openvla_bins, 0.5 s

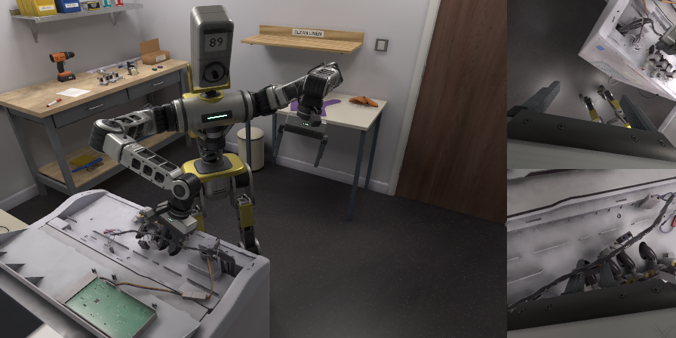R -247 219 984, -34 83 44, -79 -51 34, 23. L 125 -34 998, -21 91 35, -96 -26 8, 110. Base. Camera 726, -2 -86 -52

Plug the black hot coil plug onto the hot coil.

131 124 130 181 161 88 36 128 128 128 128 128 128 255 128 128 128
